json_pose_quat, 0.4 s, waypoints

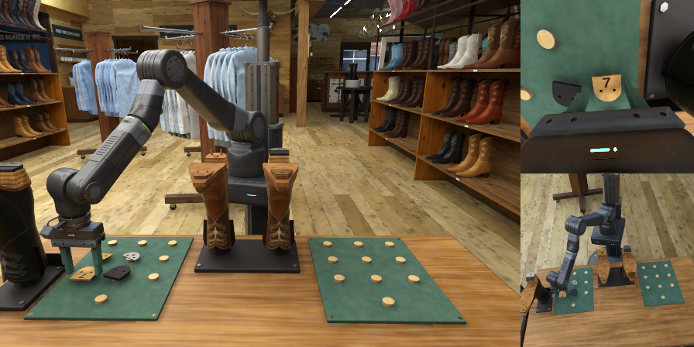R 665 -222 735, 0 0 -100, 24 -97 0, 64. Base. Camera 1266 435 1209, -92 -29 -28, -30 95 -1
{"arm": {"position": [0.665, -0.222, 0.735], "rotation": [0.000, 0.993, 0.121, -0.003], "gripper": 0.064}, "base": [0.000, 0.000, 0.000]}

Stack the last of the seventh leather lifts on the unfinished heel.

{"arm": {"position": [0.665, -0.222, 0.731], "rotation": [0.000, 0.993, 0.121, 0.003], "gripper": 0.042}}
